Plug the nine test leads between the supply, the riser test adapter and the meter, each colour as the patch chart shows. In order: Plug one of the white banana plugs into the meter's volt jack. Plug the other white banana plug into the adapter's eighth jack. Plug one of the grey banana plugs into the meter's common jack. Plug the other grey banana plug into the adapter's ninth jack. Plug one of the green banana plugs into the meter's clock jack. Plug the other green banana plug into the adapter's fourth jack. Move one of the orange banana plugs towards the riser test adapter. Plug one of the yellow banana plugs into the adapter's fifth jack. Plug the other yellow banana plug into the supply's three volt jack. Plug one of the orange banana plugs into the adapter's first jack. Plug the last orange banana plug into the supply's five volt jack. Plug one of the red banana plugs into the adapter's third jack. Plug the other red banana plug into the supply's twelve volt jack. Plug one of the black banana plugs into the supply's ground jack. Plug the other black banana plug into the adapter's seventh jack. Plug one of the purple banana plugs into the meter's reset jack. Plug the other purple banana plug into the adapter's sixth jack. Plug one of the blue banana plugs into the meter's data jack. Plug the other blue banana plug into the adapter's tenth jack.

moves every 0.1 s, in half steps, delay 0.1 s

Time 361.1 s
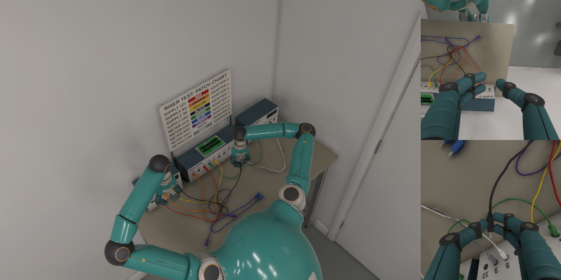C547 R510836513499600502403500477006t500487644i512511646m488510646e584775503 L436767417496600506421500439016t500517645i512484646m488483647e406741355

R470506549502444500500e467504510
R468512549502448500500
R472526543502468500500
R476536535500488500500
R481532525500496500500
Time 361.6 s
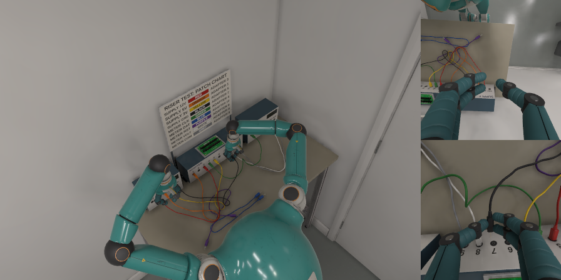C547 R503839525499600502420500440006t500487644i512511646m488510646e576777505 L436767417496600506421500439016t500517645i512484646m488483647e406740355

R487522515
R494510508
hold
hold
hold
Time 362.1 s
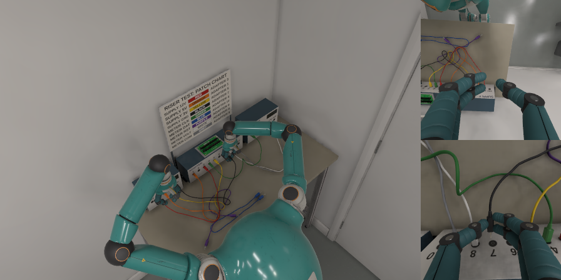C547 R500844529499600502421500439006t500487644i512511646m488510646e572780507 L436767417496600506421500439016t500517645i512484646m488483647e406740355

hold
R496502502500496498500t500524487i500480490
R492502504498494498500
R488502509
R487500513498498500500
R489500514
